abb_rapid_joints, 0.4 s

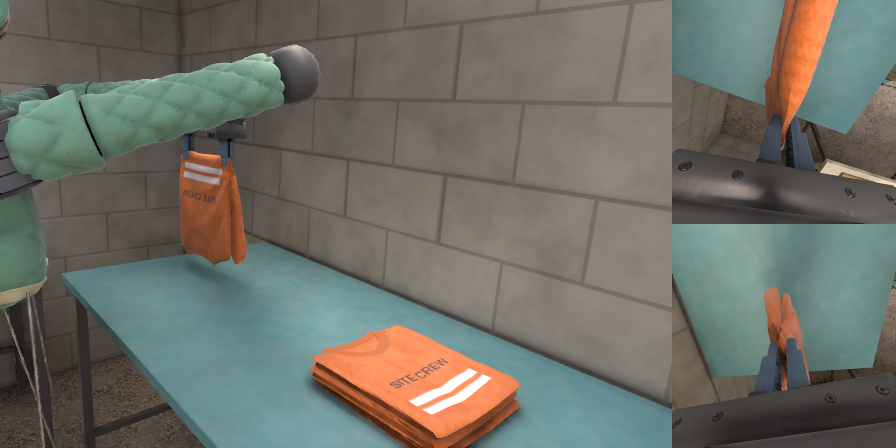R joints 110 17 -97 99 -72 86 -18, 705 120 1186, 0 0 -100, -99 -14 0, 7. L joints 110 62 -96 116 102 -96 -28, 675 325 1188, 0 0 -100, -99 -14 -1, 8. Torso joints 699. Base. Camera -23 -1188 1343, 66 72 -22, 75 -66 6
T_ROB_R: MoveAbsJ [109.7,17.4,-97.0,99.0,-72.2,85.9,-18.5], vmax, fine, tool0;
T_ROB_R: g_MoveTo 7.5;
T_ROB_L: MoveAbsJ [109.5,61.8,-95.9,115.9,102.3,-96.0,-27.8], vmax, fine, tool0;
T_ROB_L: g_MoveTo 7.7;
Set_torso [699.2];
Set_base [0.0,0.0,0.0];

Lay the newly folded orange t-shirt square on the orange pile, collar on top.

T_ROB_R: MoveAbsJ [112.1,17.3,-98.7,102.5,-70.4,83.6,1.3], vmax, fine, tool0;
T_ROB_R: g_MoveTo 6.3;
T_ROB_L: MoveAbsJ [108.0,60.0,-94.9,111.7,101.5,-96.3,-47.0], vmax, fine, tool0;
T_ROB_L: g_MoveTo 4.7;
